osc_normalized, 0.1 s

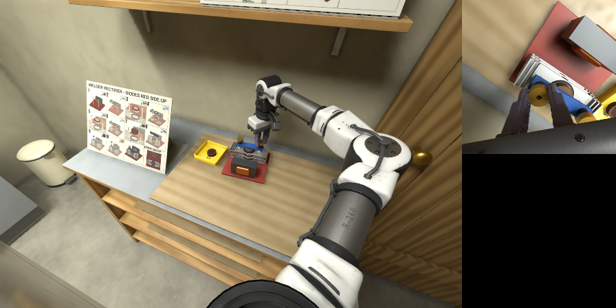R 828 146 955, 0 1 -100, -80 60 0, 25. Base. Head 23 44. Camera 245 31 1456, 66 27 -70, 38 -92 0

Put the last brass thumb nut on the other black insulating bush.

[0.000, 0.000, 0.000, -0.001, 0.002, -0.353, 1.00, 0.000, 0.000, 0.000, 0.000, 0.000]
